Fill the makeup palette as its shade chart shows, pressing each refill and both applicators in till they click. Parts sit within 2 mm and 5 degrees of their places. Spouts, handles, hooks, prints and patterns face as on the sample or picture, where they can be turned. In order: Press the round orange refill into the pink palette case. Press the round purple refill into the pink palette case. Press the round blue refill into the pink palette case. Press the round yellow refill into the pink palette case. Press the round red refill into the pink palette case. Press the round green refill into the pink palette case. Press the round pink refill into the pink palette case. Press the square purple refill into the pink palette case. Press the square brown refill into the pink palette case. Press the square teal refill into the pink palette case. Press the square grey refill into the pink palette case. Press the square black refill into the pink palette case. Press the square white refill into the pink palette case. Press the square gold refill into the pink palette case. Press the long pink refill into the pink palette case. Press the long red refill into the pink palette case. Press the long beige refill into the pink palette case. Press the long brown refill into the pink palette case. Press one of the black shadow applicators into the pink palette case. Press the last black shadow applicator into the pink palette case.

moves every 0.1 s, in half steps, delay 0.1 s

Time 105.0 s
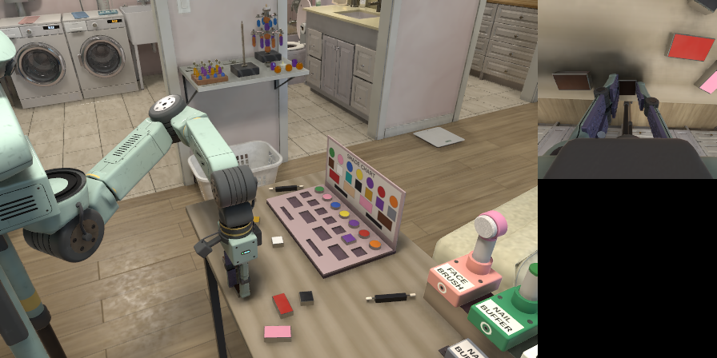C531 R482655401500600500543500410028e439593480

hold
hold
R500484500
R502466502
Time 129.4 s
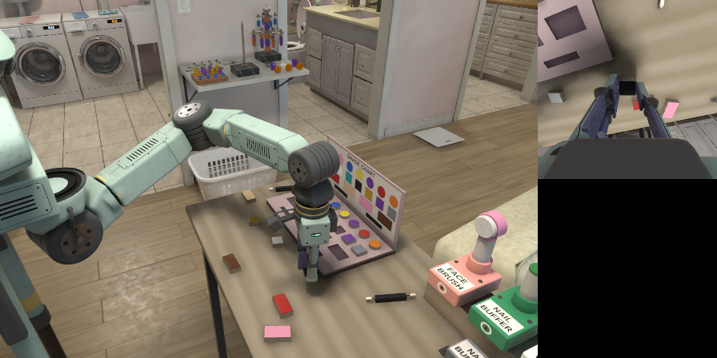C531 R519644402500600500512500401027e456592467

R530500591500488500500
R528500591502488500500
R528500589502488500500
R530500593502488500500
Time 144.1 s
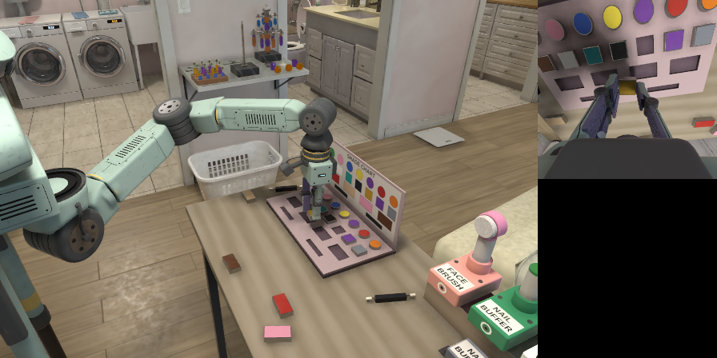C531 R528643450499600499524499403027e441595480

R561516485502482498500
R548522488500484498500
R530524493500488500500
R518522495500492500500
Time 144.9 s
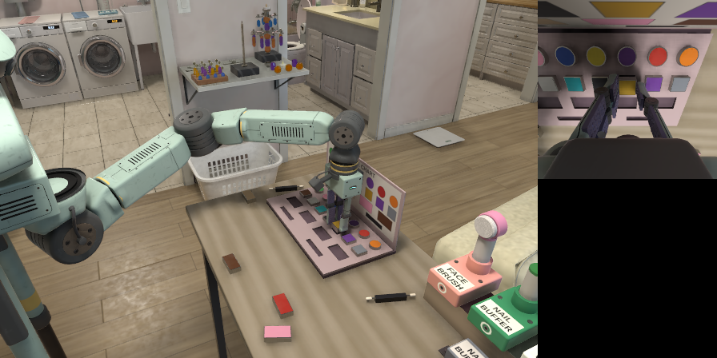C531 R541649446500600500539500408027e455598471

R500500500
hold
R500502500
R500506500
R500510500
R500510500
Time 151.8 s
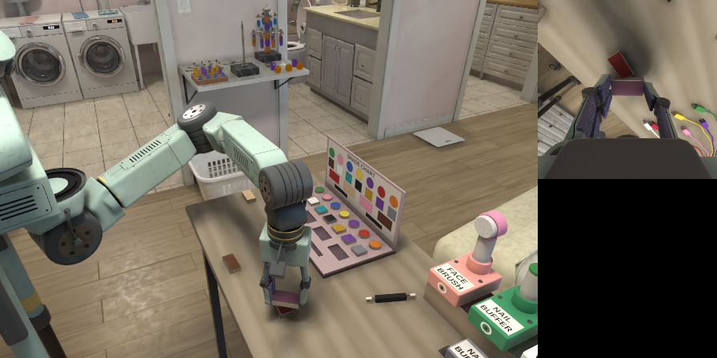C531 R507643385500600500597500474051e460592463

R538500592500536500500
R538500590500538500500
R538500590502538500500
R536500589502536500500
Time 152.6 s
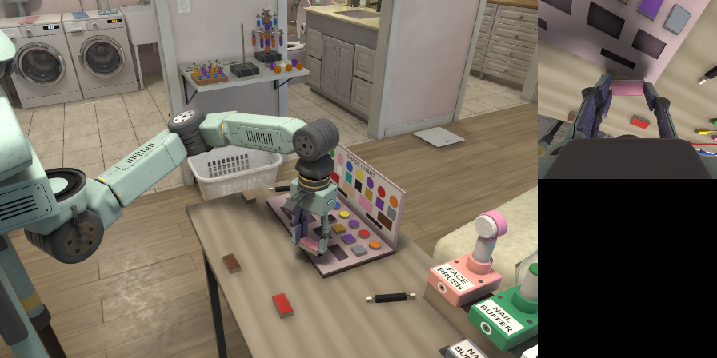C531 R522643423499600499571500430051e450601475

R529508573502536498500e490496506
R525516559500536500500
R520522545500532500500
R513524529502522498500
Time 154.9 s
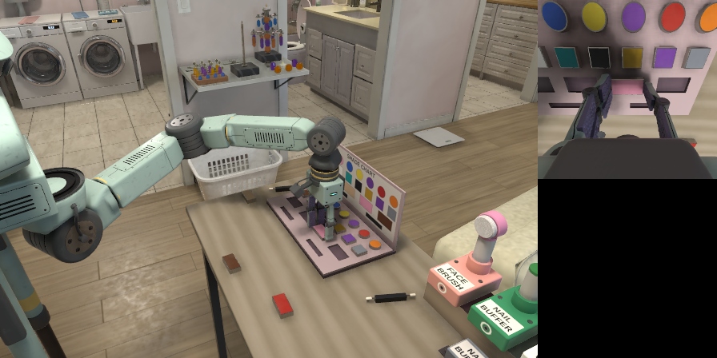C531 R530652443500600500539500408050e448604478

R500538500
hold
R500534500
R500520500
R500504500500500502510
R500500500500500500507
R500500500500500500500
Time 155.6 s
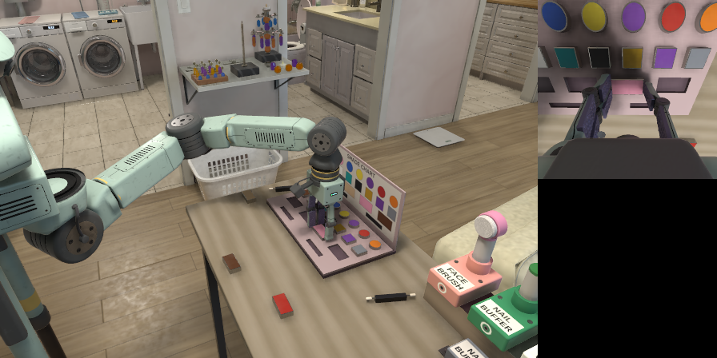C531 R530652443500600500539500408051e448604478

hold
R500496498
R500482500
R500466498
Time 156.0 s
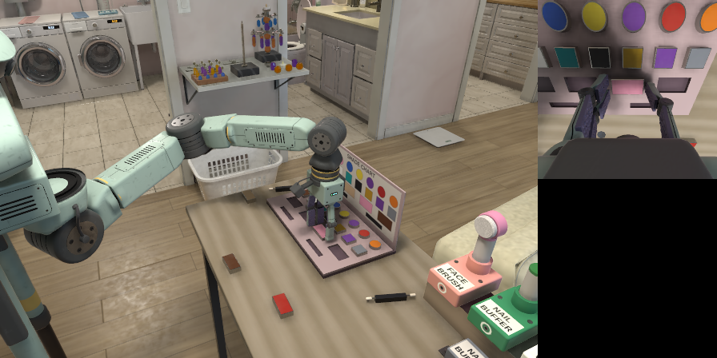C531 R530652443500600500539500408058e448604478

R493460488
R487466473500502500507
R478480453
R469494437500502500500
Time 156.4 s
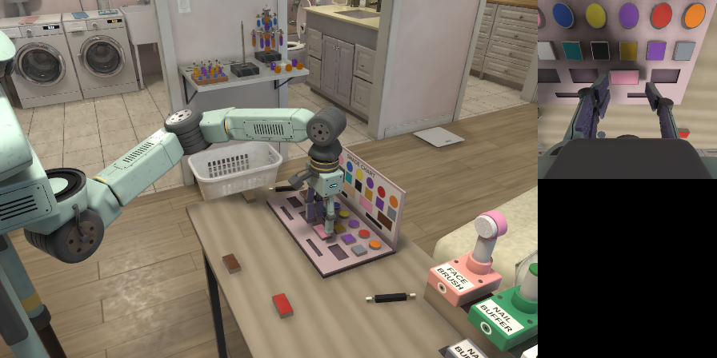C531 R529644441500600500539500408058e448600477

R463500422500502500500
R458500412500504500500
R456500408
R454500406498502502500
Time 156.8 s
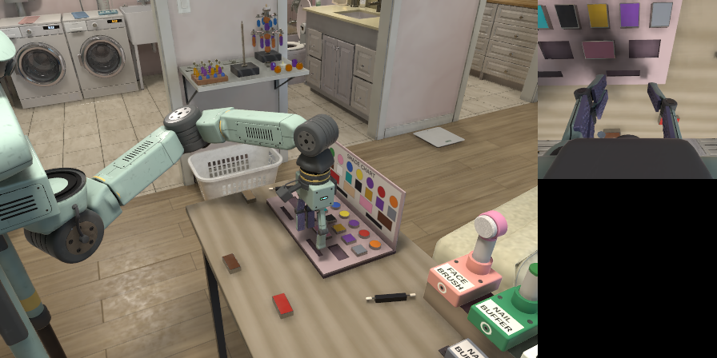C531 R523643427500600500537500407065e448598476

R454504406498502502500
R456508408
R460512414500504500500
R463516424
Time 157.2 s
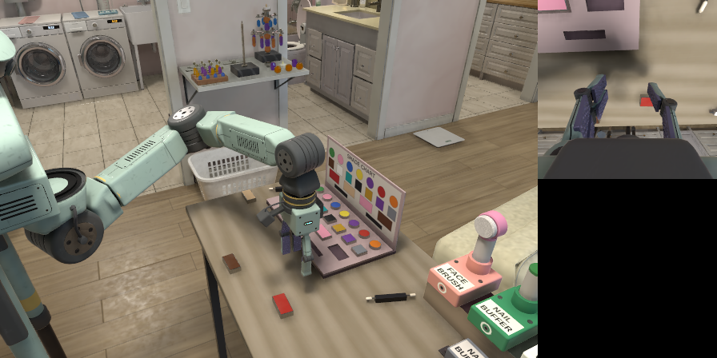C531 R512644405500600500536500407065e452597472

R469520441498504502500
R476522453
R487524469
R491522480
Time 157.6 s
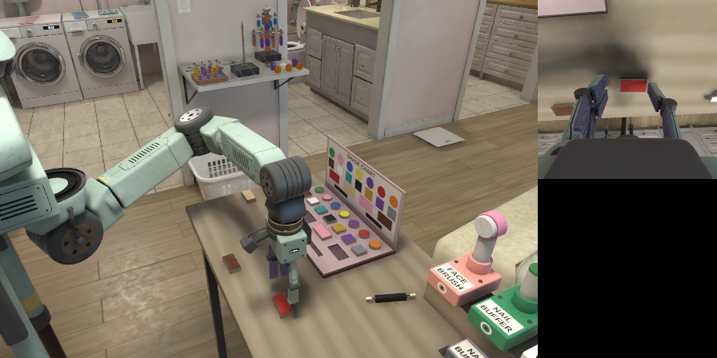C531 R505648392500600500533500406065e457597468

R496514492
hold
hold
hold
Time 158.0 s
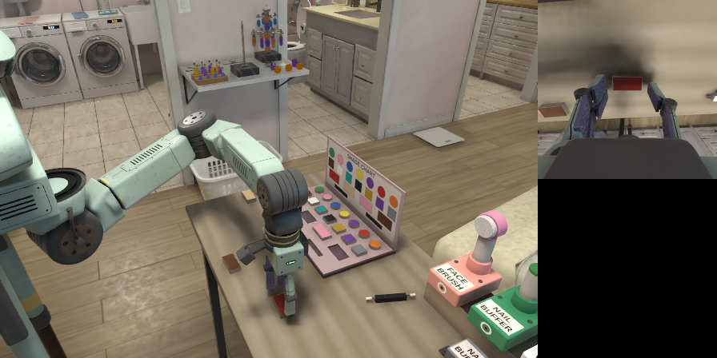C531 R504651389500600500533500406065e458598467

R500510500
R500520500
R500522500
R500516500500500498474
R500510500
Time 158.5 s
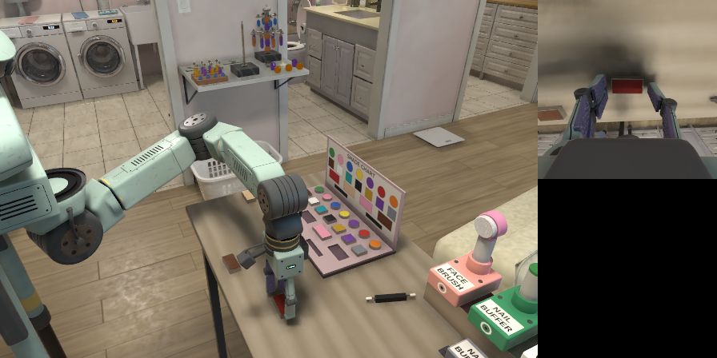C531 R504654389499600500533500406065e459599467

hold
R500502500
hold
hold
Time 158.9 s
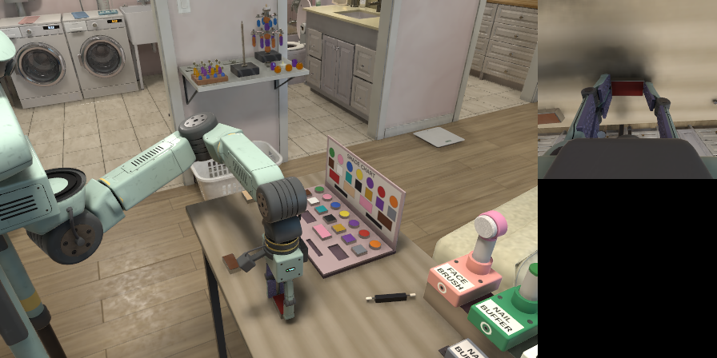C531 R504655389500600500533500406052e459600467

hold
R500484500
R500466502
R501458514
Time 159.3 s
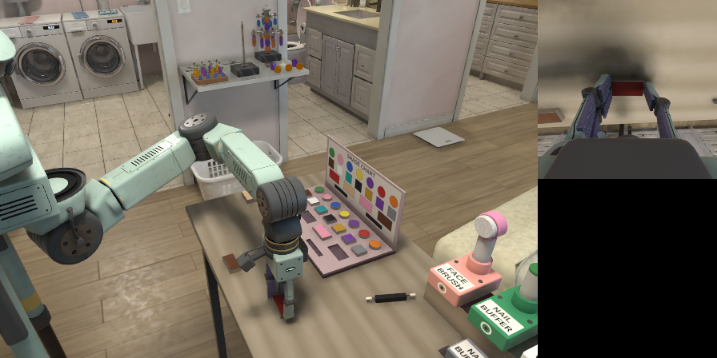C531 R504654389500600500533500406051e458599467

R503458530500498500500
R508464552
R511470568
R512482586502498502500
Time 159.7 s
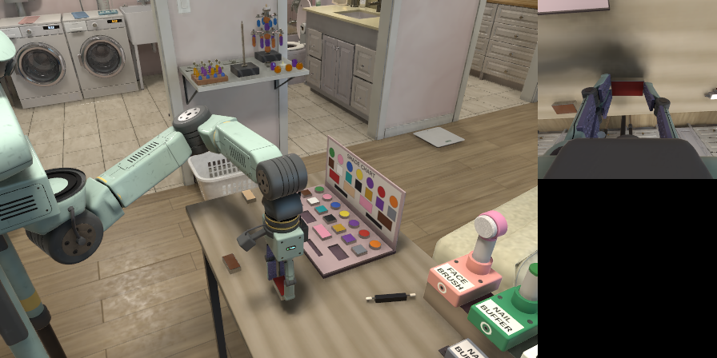C531 R505646395500600499534499406051e455596470

R512490596
R512496598500498500500
R512500600
R512500600502498500500
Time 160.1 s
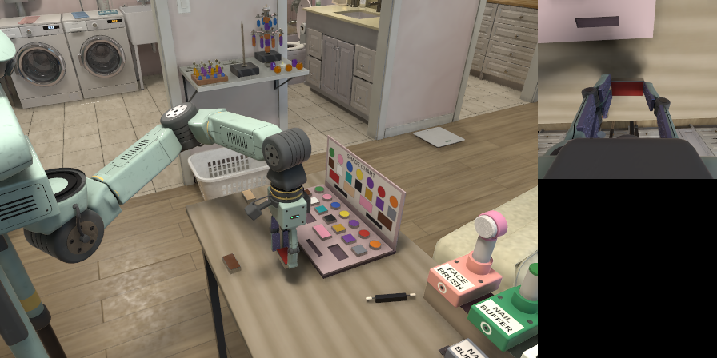C531 R507643414500600500535500406051e445598478

R512500602502498500500
R514500597
R514502601500498500500e457478516
R512500602e460474512
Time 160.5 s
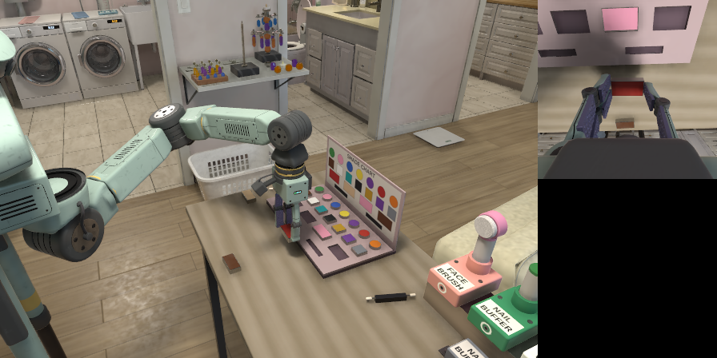C531 R510643435500600500536500407051e436600484

R512498598502498498500e470492511
R514500599
R514502597502498500500
R512506592
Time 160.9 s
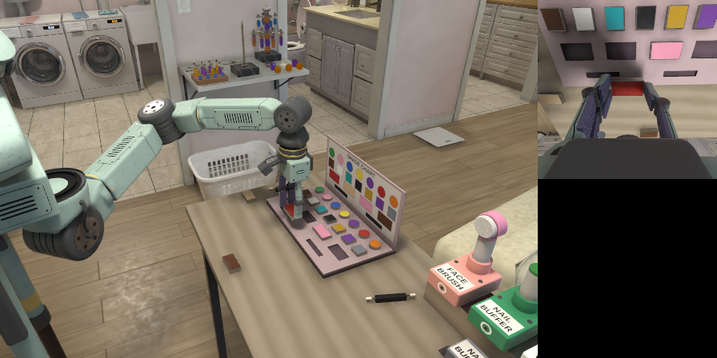C531 R513643457500600500537500407051e429598487

R509512580502498500500
R509518568
R506522550500498498500
R505524532
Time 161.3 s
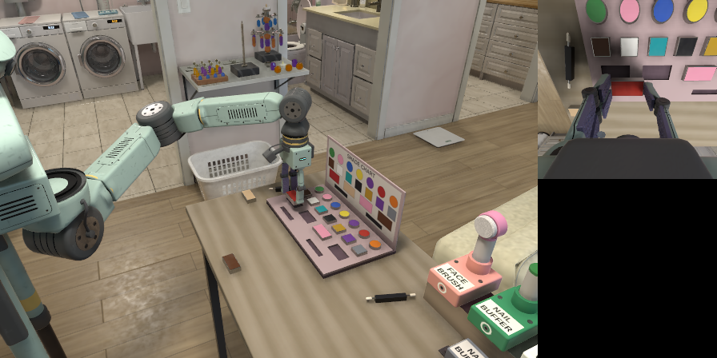C531 R515645474500600500538500408051e427600488

R503522518
R500512508
R500504504
hold
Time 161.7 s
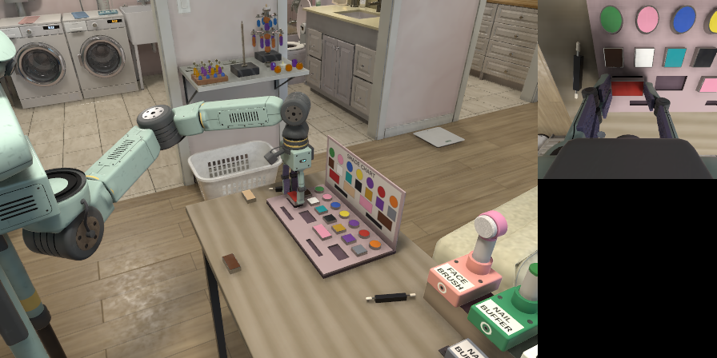C531 R516650479500600500539500408051e427603489

hold
R500504498
R500508498
R500510500
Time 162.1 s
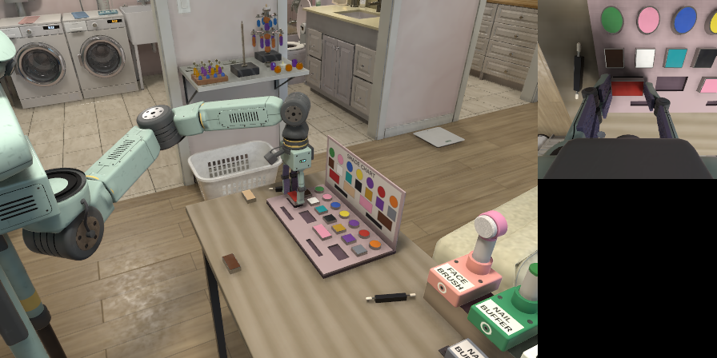C531 R516650479500600500539500408051e427603489

R500510500
R500512500
R500514500
R500518500
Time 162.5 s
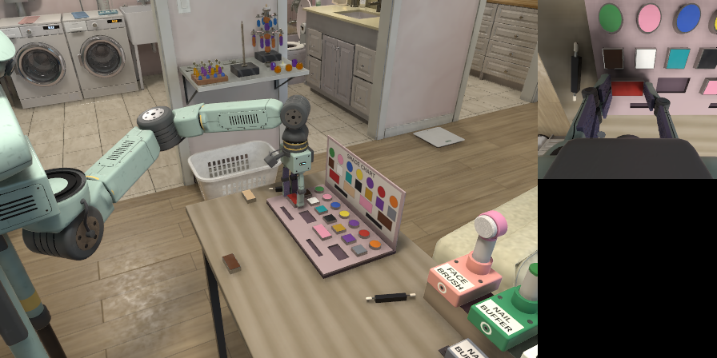C531 R516651479500600500539500408051e426604489

R500524500
R500532500
R500538502500498502500
R500540502
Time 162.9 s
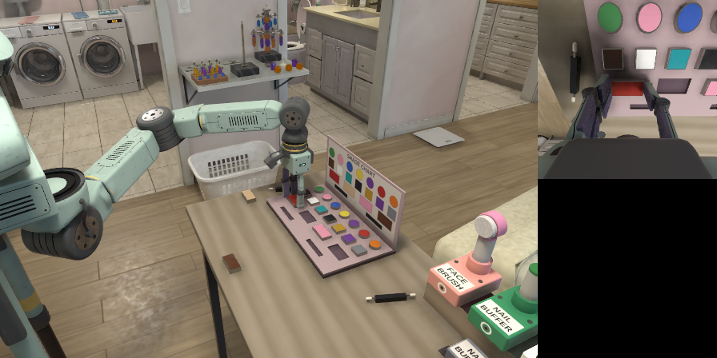C531 R516652479501600500539500408051e426604489

hold
hold
R502520502
R502504502498500502510
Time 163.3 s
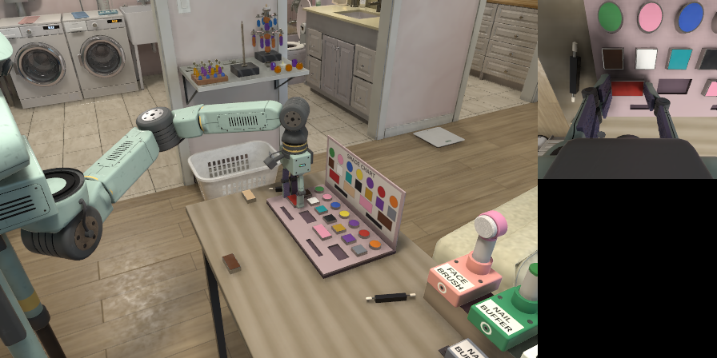C531 R515653479501600501539500408051e426604489

R500500500498500502507
hold
hold
R502496500
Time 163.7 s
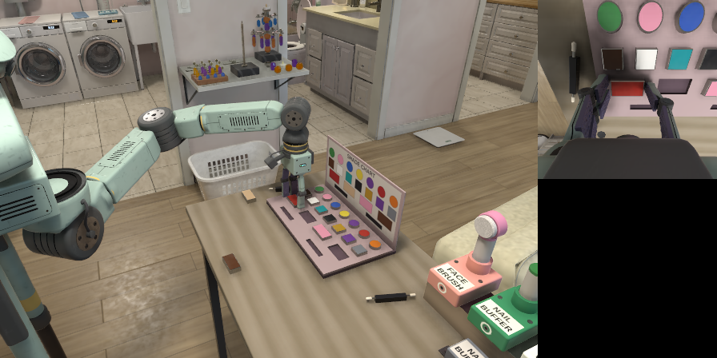C531 R515653479500600500539500408058e427604489

R502482502
R498466502
R486458505
R474462509502500500506
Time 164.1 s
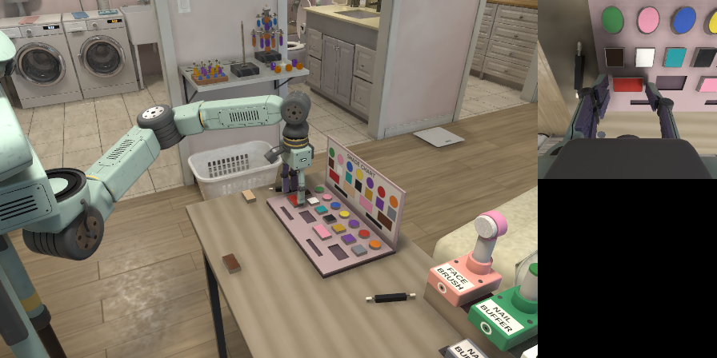C531 R515648479500600500539500408058e427602489

R455476516
R439492523
R425502529498500500500
R415506532
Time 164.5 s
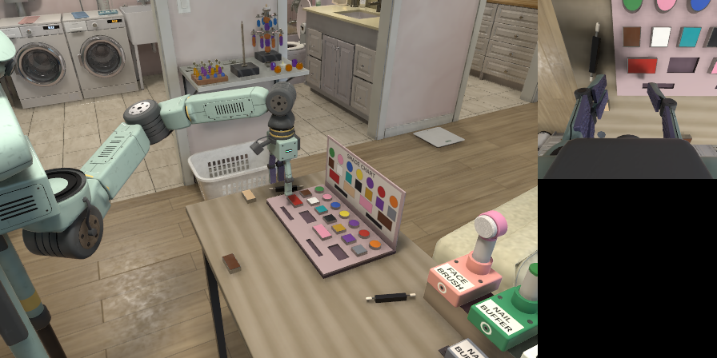C531 R505644483500600501539501408064e418600491

R419510529
R427514527
R443520522
R455524518
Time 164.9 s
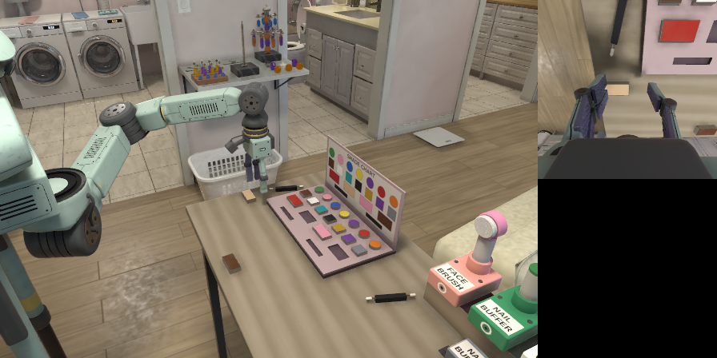C531 R490645488501600500539500408064e401602494

R470524511
R482522507
R492514502
hold
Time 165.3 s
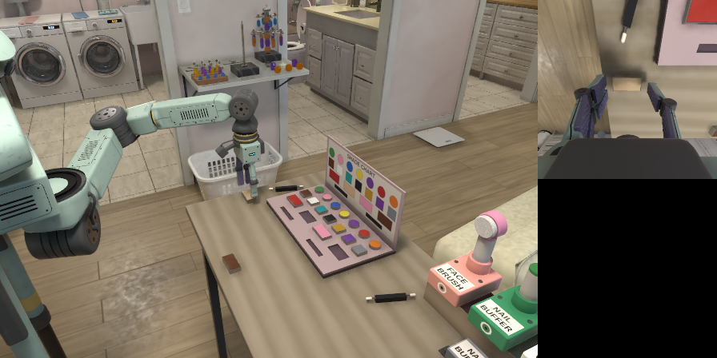C531 R483651491500600500539500408064e394605495

hold
hold
R500510500500498500500
R500520500500496500500
R500522500
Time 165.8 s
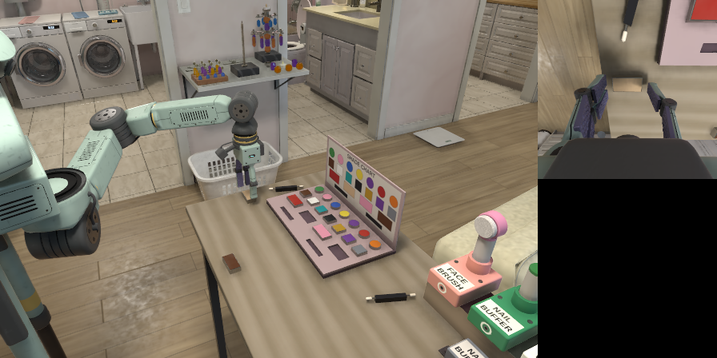C531 R482652491500600500540500408064e393605495

R500518500500498500474
R500510500
R500504500
hold
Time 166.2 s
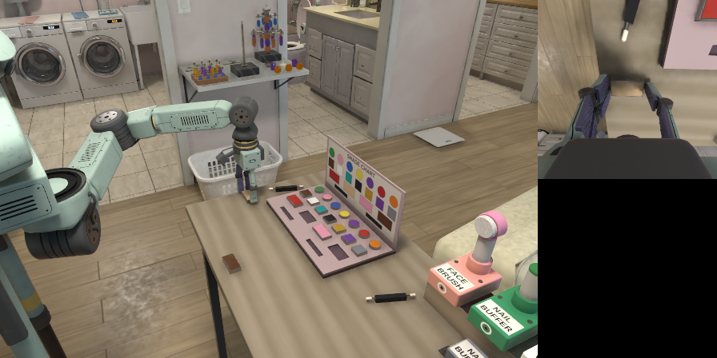C531 R483655491500600500541500409057e393607495

hold
R500484500
R502466498
R512456491
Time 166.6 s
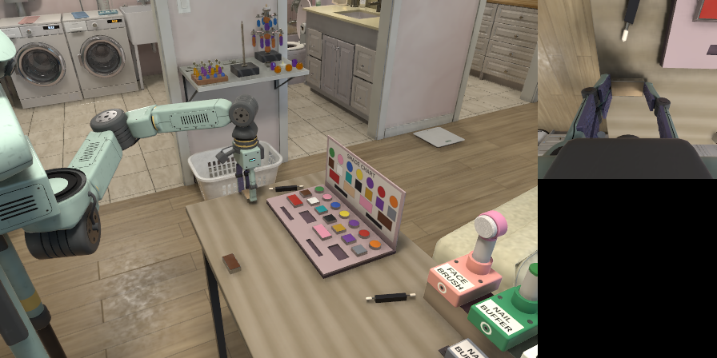C531 R483653491500600500541500409051e393607495

R525458483
R543464468500502500500
R558472457
R572484447
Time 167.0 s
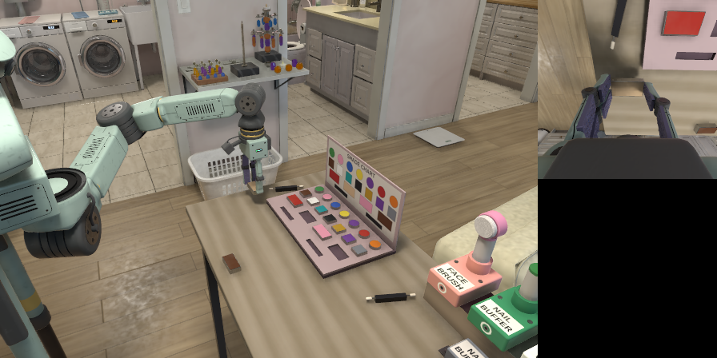C531 R489645486500600500540500408051e399602494

R582494440
R585498436
R583500438
R580504441500502498500
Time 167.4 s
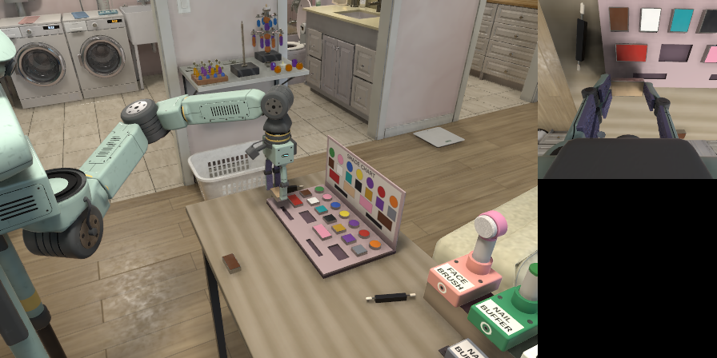C531 R506643474499600500540500408051e417599491

R568510451
R554516460
R545522468
R529524479
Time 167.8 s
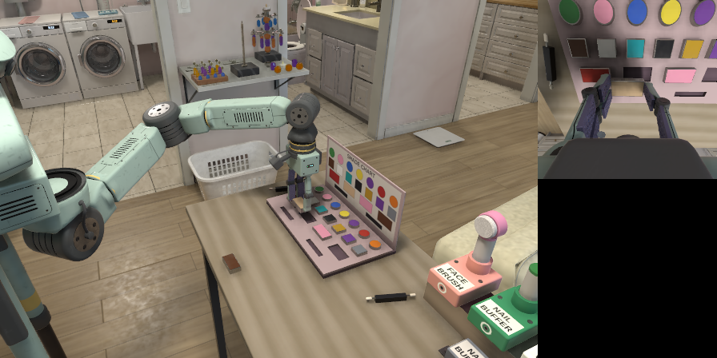C531 R520646464500600500539500408051e432599486

R515522487
R506512494
R502504498
hold
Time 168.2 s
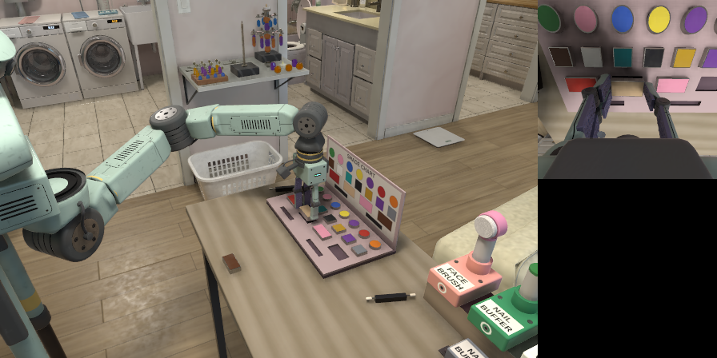C531 R523650461500600500539500408051e436601484

hold
R500504502
R500508502
R500510500
R500510500
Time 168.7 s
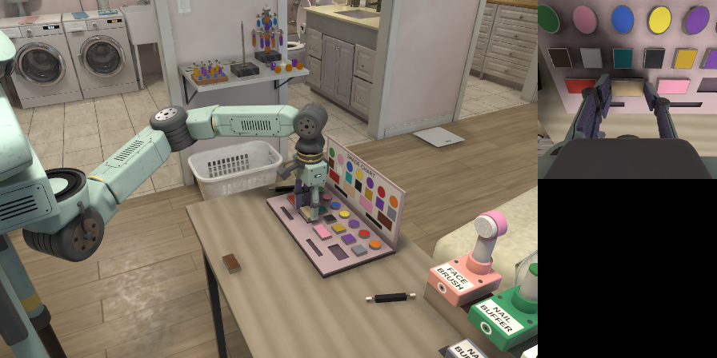C531 R523650461500600500539500408051e436602484

R500512500
R500514500
R500518500
R500522500
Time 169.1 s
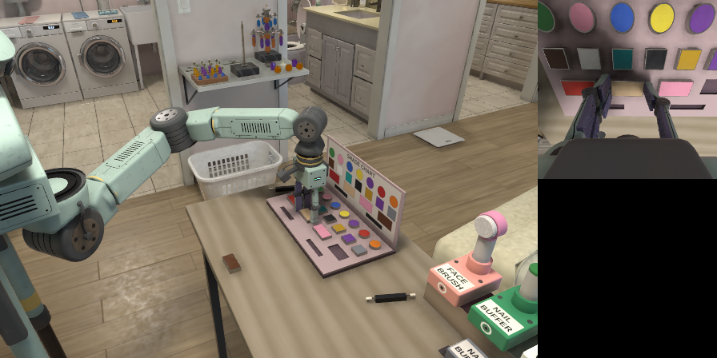C531 R523652461500600500539500408051e436603485

R500532500
R500538500500502502500
R500540500
hold
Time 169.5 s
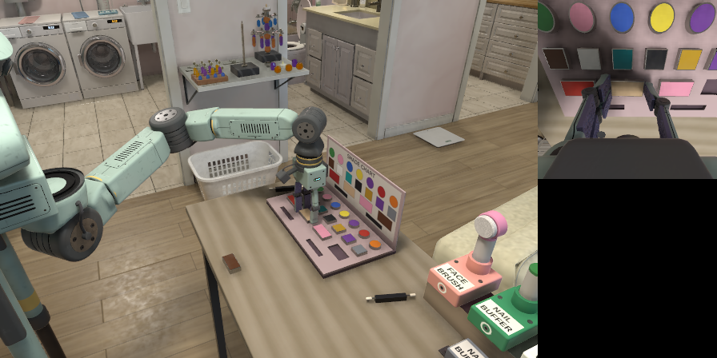C531 R523653461501600501539500408051e436603485

hold
R500520500
R500504500498500502510
R500500500498500502507
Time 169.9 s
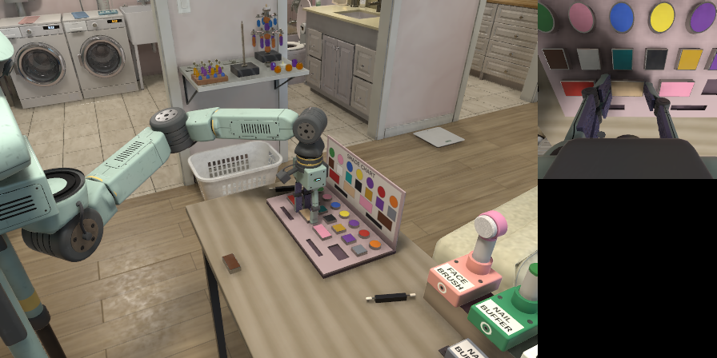C531 R523653461500600501539500408051e437603485

hold
hold
R500496500
R500482500
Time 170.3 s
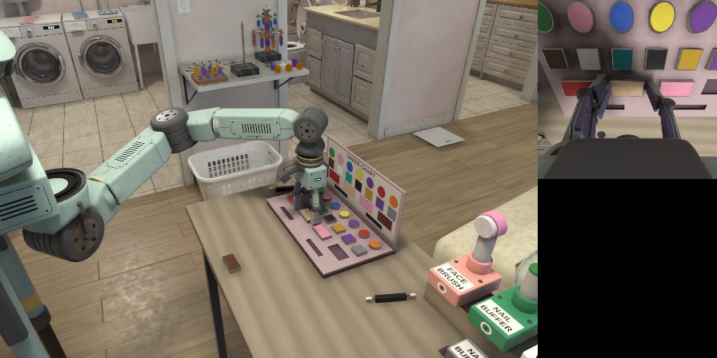C531 R523653461500600500539500408061e437603484

R500466498
R490458490
R475460479500498500506
R458474466
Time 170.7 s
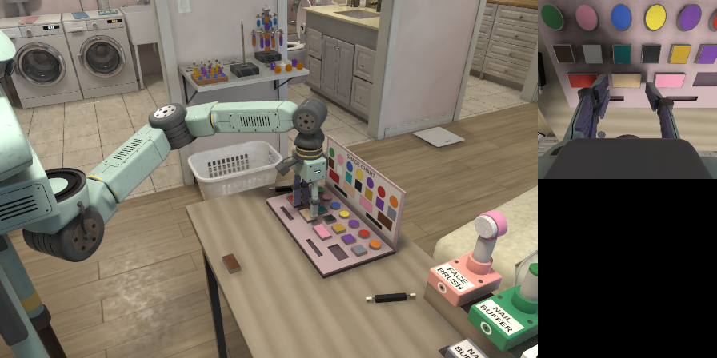C531 R522646460500600500539500408058e436600484

R444488454500498500500
R431498443
R421500433500498500500
R417500429
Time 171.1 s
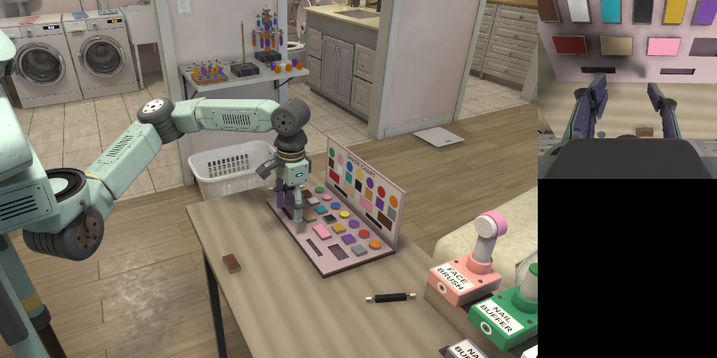C531 R509643449500600500540500408064e429597486

R417502429498498502500
R415504430498498502500
R417508431
R425512437498498502500
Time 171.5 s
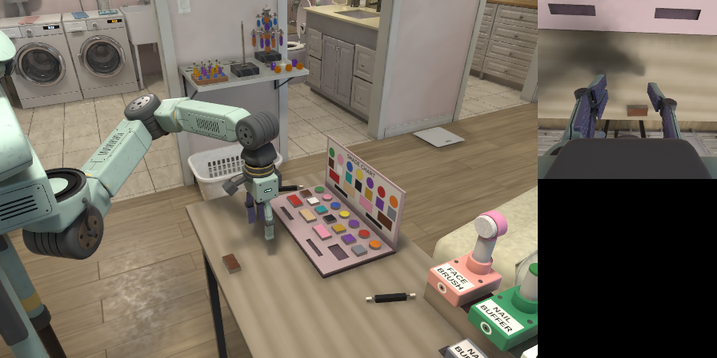C531 R491644435501600501542500409064e421595489

R433516443
R446520454498498502500e488492501
R456522464e492494500
R473524477e496502502
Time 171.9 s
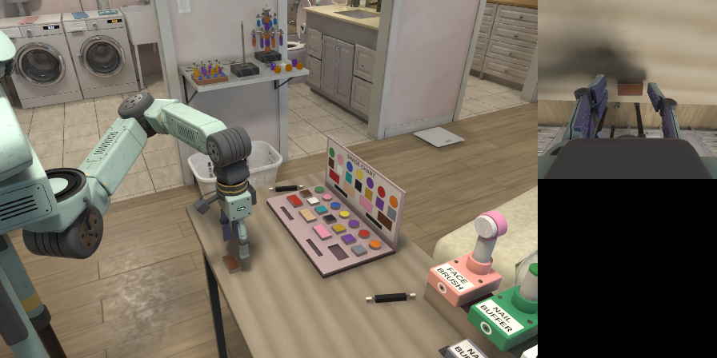C531 R478647424500600500543500410064e417594490

R483522485e502510502
R492514492
hold
hold
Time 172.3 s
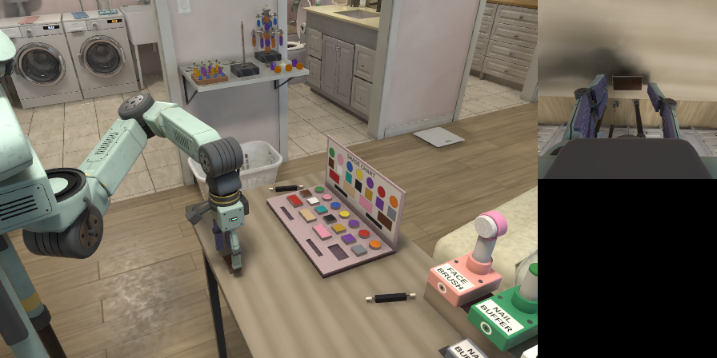C531 R475651421500600500543500410064e417595490

hold
R500512500500498500500
R500522500
R500520500
R500516500500500500474
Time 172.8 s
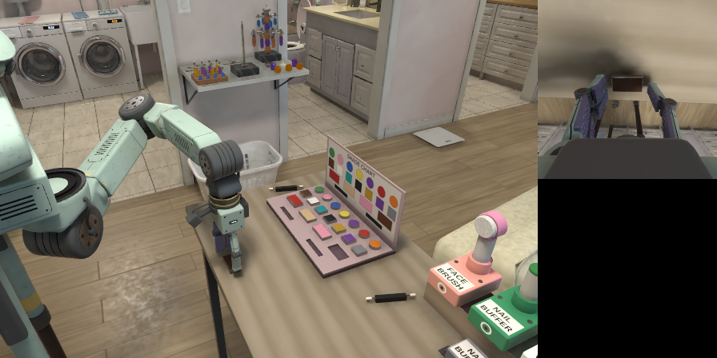C531 R475653421500600500544500410064e417596490

hold
R500504500
hold
R500502500
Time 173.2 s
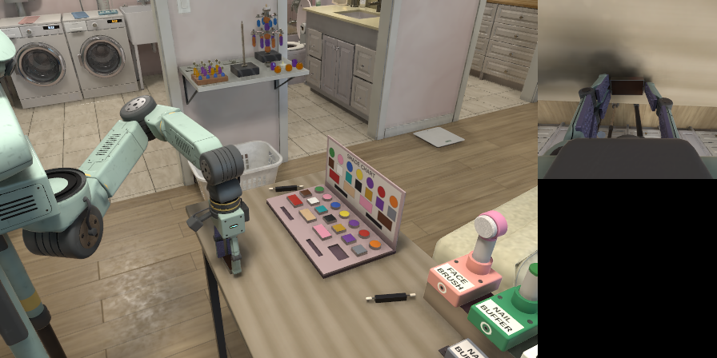C531 R475655421500600500544500410052e417597490

hold
hold
hold
hold
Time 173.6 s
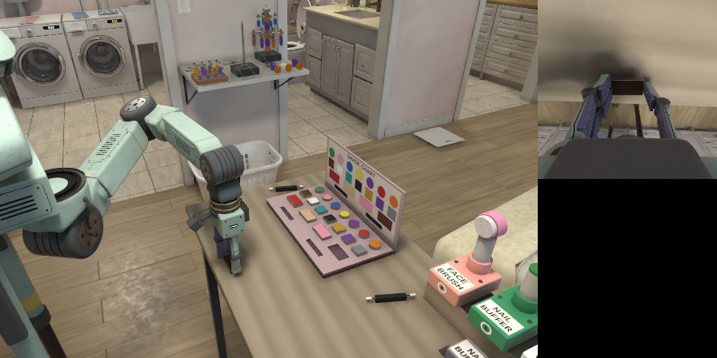C531 R475655421500600500544500410051e417597490

R500484500
R502466500
R514456501
R532458503
